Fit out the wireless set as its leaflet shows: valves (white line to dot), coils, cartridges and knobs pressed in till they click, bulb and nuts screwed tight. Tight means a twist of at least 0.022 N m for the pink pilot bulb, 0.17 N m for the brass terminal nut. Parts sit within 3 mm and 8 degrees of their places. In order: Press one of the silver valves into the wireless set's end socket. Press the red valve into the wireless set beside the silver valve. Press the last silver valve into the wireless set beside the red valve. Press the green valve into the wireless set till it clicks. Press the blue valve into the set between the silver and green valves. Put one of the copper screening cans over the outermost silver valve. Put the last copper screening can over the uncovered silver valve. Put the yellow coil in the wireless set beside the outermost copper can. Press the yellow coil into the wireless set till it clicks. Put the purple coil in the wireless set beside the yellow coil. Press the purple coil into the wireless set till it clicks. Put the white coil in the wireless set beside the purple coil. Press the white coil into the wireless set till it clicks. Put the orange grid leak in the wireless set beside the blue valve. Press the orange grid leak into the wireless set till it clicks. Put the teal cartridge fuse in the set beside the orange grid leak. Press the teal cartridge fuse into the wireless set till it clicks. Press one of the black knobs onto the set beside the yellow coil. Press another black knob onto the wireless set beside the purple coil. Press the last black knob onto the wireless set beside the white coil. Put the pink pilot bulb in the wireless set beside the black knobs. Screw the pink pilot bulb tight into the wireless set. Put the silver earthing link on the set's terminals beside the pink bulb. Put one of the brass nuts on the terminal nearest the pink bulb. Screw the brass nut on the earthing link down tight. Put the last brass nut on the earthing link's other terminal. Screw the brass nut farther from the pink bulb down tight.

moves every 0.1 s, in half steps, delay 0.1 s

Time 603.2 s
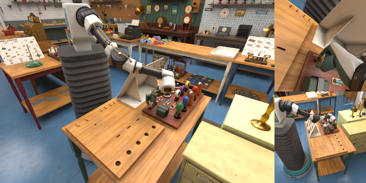C531 R525640439500600500434500575012t517529624i515567626m507545570r490542562l479541556e475562448

Rt491500500i509501500
Rt485504500i513496500
Rt486507500i513493500
Rt493508500i506492500
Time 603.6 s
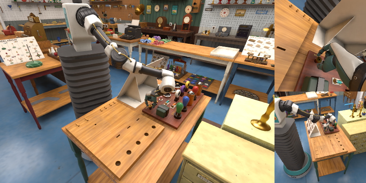C531 R525640439500600500434500575012t505529624i526566626m507545570r490542562l479541556e475562448

Rt502510499i499491498
Rt509513499i494488497
Rt510512498i494488496
Rt511508499i495491498
Rt511508498i495491497
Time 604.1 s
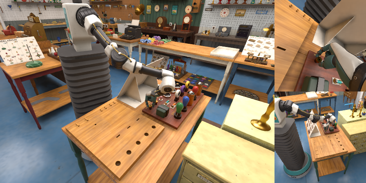C531 R525640439500600500434500575001t503536625i528559626m507545570r490542562l479541556e475562448

Rt511509498i494491497
Rt512509497i494491496
Rt513510497i494491496
Rt513511496i494490496
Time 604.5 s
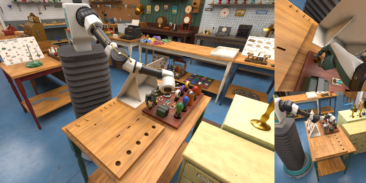C531 R525640439500600500434500575005t506533625i524561626m507545570r490542562l479541556e475562448

Rt512513496i495489496
hold
Ri499487496
Rt503499499i498502500
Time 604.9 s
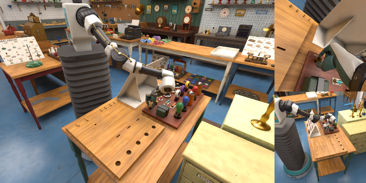C531 R525640439500600500434500575009t515531625i517564626m507545570r490542562l479541556e475562448

Rt502496499i498505500
Rt499496500i500504500
Rt493498500i506502500
Rt487502500i512498500
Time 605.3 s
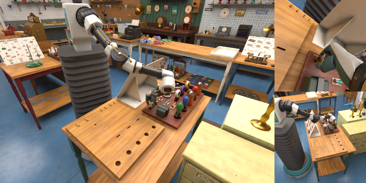C531 R525640439500600500434500575014t517528624i515568626m507545570r490542562l479541556e475562448

Rt485507500i514494500
Rt490508500i509493500
Rt499509500i502492499
Rt507511498i496489497
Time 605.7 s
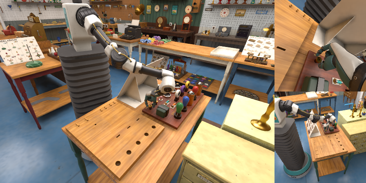C531 R525640439500600500434500575007t501532625i530564626m507545570r490542562l479541556e475562448

Rt510512498i494487496
Rt511508499i495491498
Ri495491497
Rt511508498i494491497
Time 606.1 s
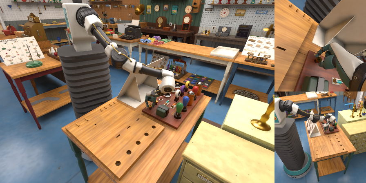C531 R525640439500600500434500575001t503536625i528559626m507545570r490542562l479541556e475562448

Rt511509497i493491496
Rt512510497i493491496
Rt512511496i494490496
Rt512513496i495489496
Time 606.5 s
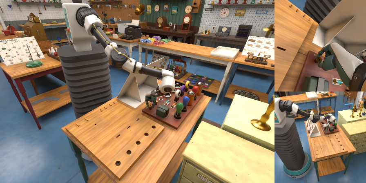C531 R525640439500600500434500575006t507533625i522562626m507545570r490542562l479541556e475562448

Rt511514495
hold
Rt504500499i499501500
Rt502497500i498504500
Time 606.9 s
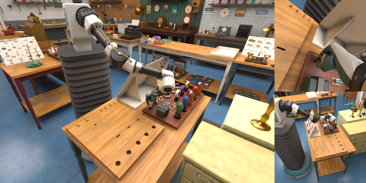C531 R525640439500600500434500575009t515531624i516564626m507545570r490542562l479541556e475562448

Rt501496500i499504500
Rt496498500i503503500
R497496503t489500500i510500500
Rt485505500i514495500
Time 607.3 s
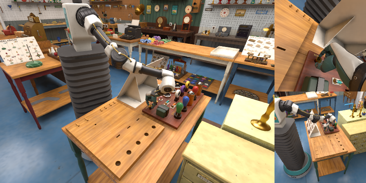C531 R525640439500600500434500575015t516527624i516569626m507545570r490542562l479541556e475562448

Rt487507500i512493500
Rt495508499i505492499
Rt504511499i497490498
Rt509513499i493488497
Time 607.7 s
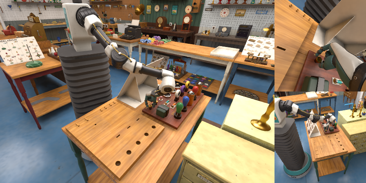C531 R525640439500600500434500575005t500534624i531562626m507545570r490542562l479541556e475562448

Rt511508499
Rt511508499i495491497
Rt511508498i495491497
Rt511509497i494491496
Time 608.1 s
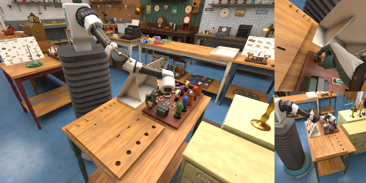C531 R525640439500600500434500575002t504536625i527560626m507545570r490542562l479541556e475562448

Rt512509497i494491496
Rt512510497i494490496
Rt512512496i495489496
Rt511513496i496488496
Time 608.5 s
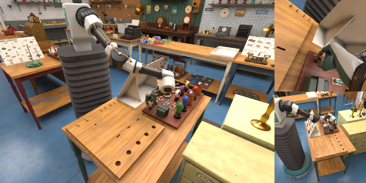C531 R525640439500600500434500575007t508532625i521563626m507545570r490542562l479541556e475562448

hold
Rt505501499i498500500
Rt503498499i499503500
Rt502496500i499504500
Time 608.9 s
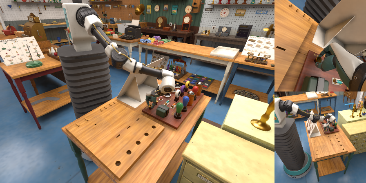C531 R525640439500600500434500575010t516530625i516565626m507545570r490542562l479541556e475562448

Rt498497500i501503500
Rt492499500i507501500
Rt486503500i512497500
Rt485507500i513494500
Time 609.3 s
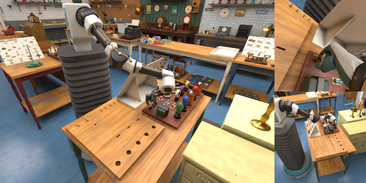C531 R525640439500600500434500575015t514527624i518569626m507545570r490542562l479541556e475562448

Rt491508499i508493499
Rt501510499i501491498
Rt508512498i495488497
Rt510512498i494488497
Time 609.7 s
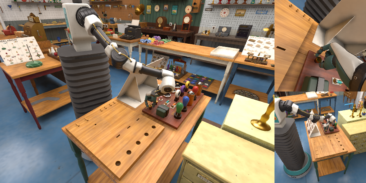C531 R525640439500600500434500575002t501535624i530560625m507545570r490542562l479541556e475562448

Rt510508500i494491498
Rt511507499
Rt511508498i494491496
Rt512509497i494491496
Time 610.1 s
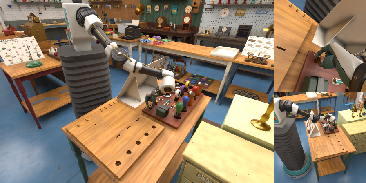C531 R525640439500600500434500575002t504536625i527560626m507545570r490542562l479541556e475562448

Rt513510497i494491496
Rt513511496i494490496
Rt512512496i495489496
Ri496488496
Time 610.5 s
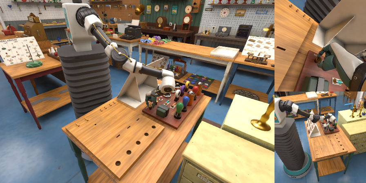C531 R525640439500600500434500575008t510532625i521564626m507545570r490542562l479541556e475562448

Rt508514496
Rt503499499i498501500
Rt502496499i499504500
Rt500496500i500504500
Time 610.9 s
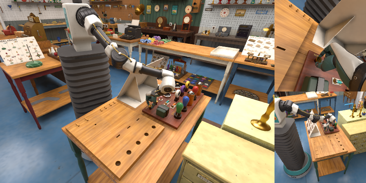C531 R525640439500600500434500575010t517530625i515565626m507545570r490542562l479541556e475562448

Rt495498500i505503500
Rt488502500i511499500
Rt485506500i514495500
Rt489508500i511493500
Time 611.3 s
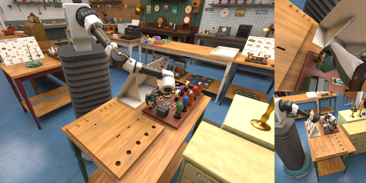C531 R525640439500600500434500575015t511527624i521569626m507545570r490542562l479541556e475562448

Rt497509499i503492499
Rt505511499i496489498
Rt509512499i493487497
Rt511508499i495491497
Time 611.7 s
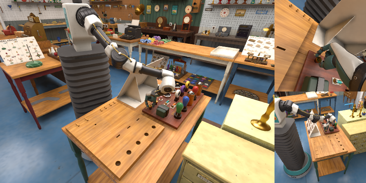C531 R525640439500600500434500575002t502536624i529560625m507545570r490542562l479541556e475562448

Ri495491497
Rt511508498i495491496
Rt511509497i494491496
Rt512510497i494491496
